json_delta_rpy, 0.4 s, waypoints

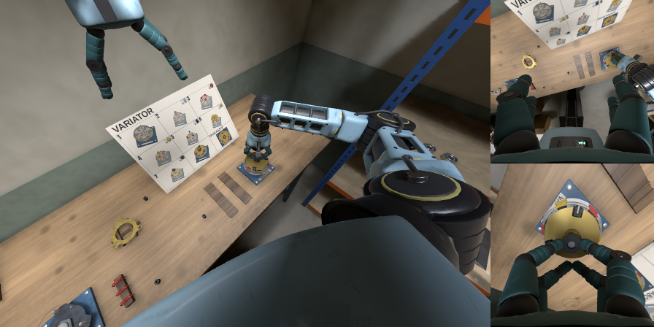R 451 -259 92, 7 -4 -100, 51 86 0, 21, tips 18 -19 131, 19 18 131, -19 7 127, -19 -8 127. L 472 -4 454, 0 0 -100, 0 -100 0, 112, tips 19 66 131, 19 -66 131, -19 -66 131, -19 66 131. Base. Camera 116 -34 619, 49 -25 -83, -45 -89 0

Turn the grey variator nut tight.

{"right": {"position": {"x": 1.4, "y": 0.1, "z": -0.4}, "rotation": {"roll": -0.7, "pitch": -0.2, "yaw": 4.5}, "grip": 0.17, "thumb": {"thumb_x": 0.0, "thumb_y": -1.0, "thumb_z": 0.0}, "index": {"index_x": 0.0, "index_y": 1.0, "index_z": 0.0}, "middle": {"middle_x": 0.0, "middle_y": 1.0, "middle_z": 0.1}, "ring": {"ring_x": 0.0, "ring_y": -1.0, "ring_z": 0.0}}, "left": {"position": {"x": 0.1, "y": 0.6, "z": 0.1}, "rotation": {"roll": 0.0, "pitch": -0.1, "yaw": 0.0}}, "base": {"forward": -0.1, "left": -0.2, "turn_left": -0.1}}
